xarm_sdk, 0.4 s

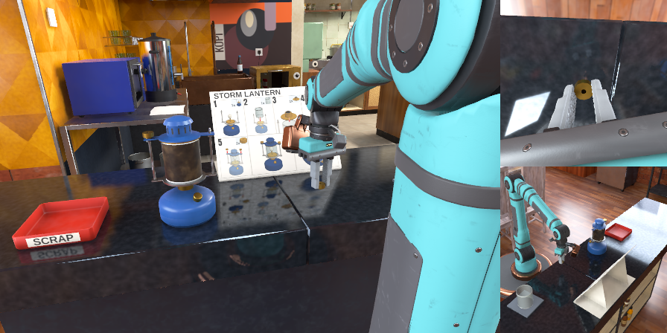R 480 -265 877, 0 1 -100, 10 100 1, 23. Camera -83 282 1224, 80 -48 -36, -53 -85 -3
arm.set_servo_cartesian([479.8, -264.9, 876.9, 179.6, 0.0, 174.4])
arm.set_gripper_position(176)

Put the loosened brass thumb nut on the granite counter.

arm.set_servo_cartesian([472.0, -277.9, 819.6, 180.0, 0.2, 156.1])
arm.set_gripper_position(0)
